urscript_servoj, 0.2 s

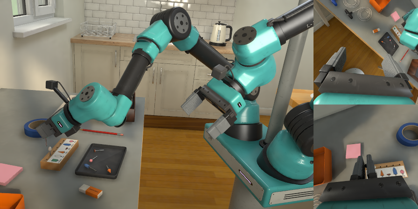R joints -25 59 87 -102 51 -58, 809 46 122, 76 -31 -57, -38 -93 0, 9. L joints -5 -4 133 98 -21 89, 429 259 236, 71 6 -70, 26 -95 19, 94. Camera 713 824 509, -27 -89 -37, -96 26 7
servoj([-0.4376, 1.0305, 1.5211, -1.7812, 0.8906, -1.0036]) # right
rq_move(230) # right
servoj([-0.0920, -0.0612, 2.3286, 1.7147, -0.3736, 1.5460]) # left
rq_move(0) # left

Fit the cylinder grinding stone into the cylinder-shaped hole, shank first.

servoj([-0.4332, 1.0497, 1.5189, -1.8009, 0.8910, -0.9810]) # right
rq_move(235) # right
